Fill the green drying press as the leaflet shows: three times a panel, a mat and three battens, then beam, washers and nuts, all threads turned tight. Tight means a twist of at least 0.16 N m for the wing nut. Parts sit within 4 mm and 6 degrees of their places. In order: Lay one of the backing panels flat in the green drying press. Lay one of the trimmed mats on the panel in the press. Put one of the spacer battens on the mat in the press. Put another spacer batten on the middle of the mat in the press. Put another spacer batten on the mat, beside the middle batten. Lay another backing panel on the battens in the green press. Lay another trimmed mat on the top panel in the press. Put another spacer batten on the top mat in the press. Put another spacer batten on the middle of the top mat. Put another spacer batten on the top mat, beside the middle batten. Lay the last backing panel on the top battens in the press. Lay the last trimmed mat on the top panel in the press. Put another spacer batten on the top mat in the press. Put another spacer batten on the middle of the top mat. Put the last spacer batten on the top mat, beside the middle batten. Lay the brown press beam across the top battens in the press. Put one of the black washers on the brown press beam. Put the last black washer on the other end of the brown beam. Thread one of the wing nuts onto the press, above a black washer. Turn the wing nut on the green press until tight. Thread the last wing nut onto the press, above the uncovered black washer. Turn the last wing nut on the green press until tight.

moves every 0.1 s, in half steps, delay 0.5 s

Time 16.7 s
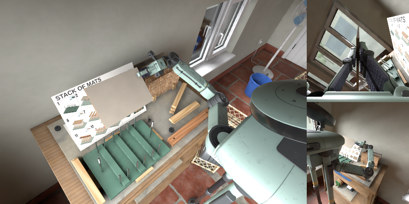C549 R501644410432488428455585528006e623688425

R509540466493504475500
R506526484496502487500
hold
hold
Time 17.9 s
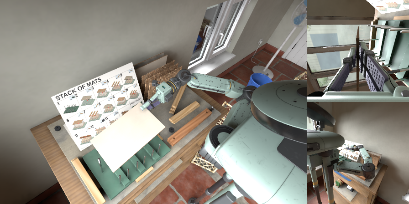C549 R508666384427522435516597515006e642665414

R500566500
R500556500
R500542500
R500532500
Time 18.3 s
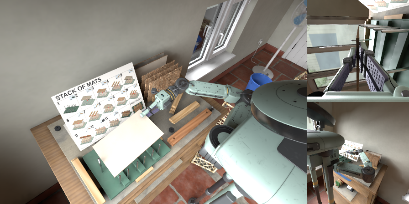C549 R509679384427522435516598515006e643673414

R500522500
R500512500
hold
hold
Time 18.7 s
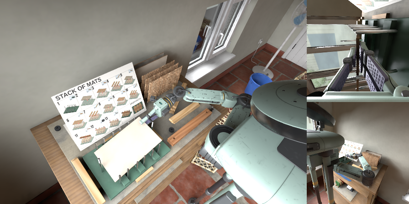C549 R509694384427522435516597515006e643680414

hold
R500500500502500499523
hold
hold
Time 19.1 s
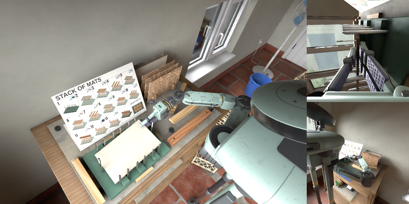C549 R508697384427522435516598514006e643682414

hold
hold
hold
R500504500503500495500
R501512502511500487500
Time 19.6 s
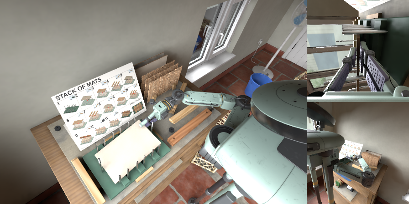C549 R508697384427522435516597515018e643681414

R502518501514500484500
R502518501514500484500
R502518501513500486500
R502520501513500486500
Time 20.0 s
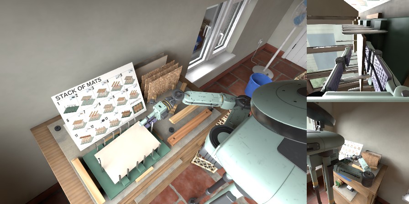C549 R508697384427523435517597515029e643680414

R501520502511500489500
R501520502511500489500
R502516499514500484500
R502508499521500478500
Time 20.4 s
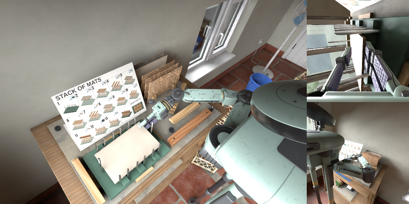C549 R509701384431539439529592526029e641668415

R502500501519500480500
R508498506509500489500
R514498513
R517496516e516500489
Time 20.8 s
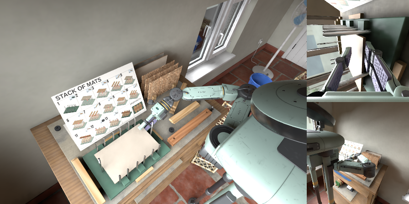C549 R509705384435549442536587533029e637657416

R509496510
R495496497
R489498491
R494498493
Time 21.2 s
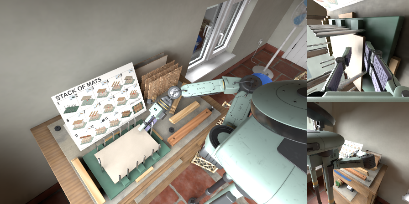C549 R510706385441562448546579541029e635646414

R507496504
R524490520
R535476536502496501492
R541460549507488504500
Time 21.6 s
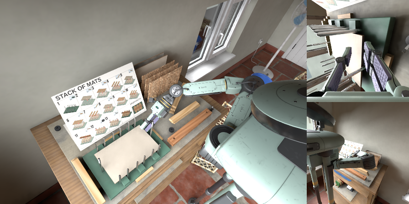C549 R511705386441562448546579541029e635645413

R534454557515476508500
R525458561522460513500
R516468558525454516500
R509476556523456516500
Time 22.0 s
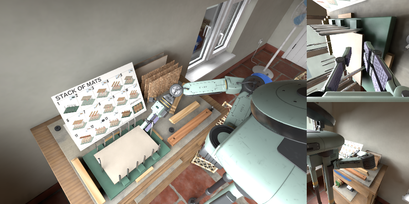C549 R514703389441562448546579542029e639646411

R507486546516464514500
R503494532509472510500
R501498520506484507500
R500498508
